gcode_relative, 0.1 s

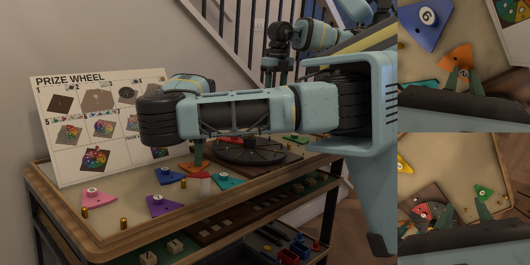R 519 -140 190, -1 0 -100, -26 -97 0, 50. L 472 255 30, 0 0 -100, 70 -71 0, 24. Base. Camera -234 851 408, 73 -61 -30, -64 -77 2

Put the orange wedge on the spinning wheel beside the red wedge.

T2 G91 G1 X0.2 Y0.0 Z8.8 A0.0 B0.0 C0.0 S13.2
